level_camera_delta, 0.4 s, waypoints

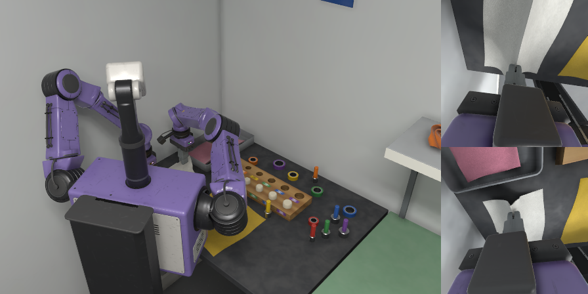R -165 1086 1471, 0 100 0, 71 0 -71, 2. L -295 1085 1342, 0 100 0, 71 0 -70, 2. Base. Camera 1159, -1 57 82, 100 2 0

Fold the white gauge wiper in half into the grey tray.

R517456503499500500498 L516457504500500500498 B500500500
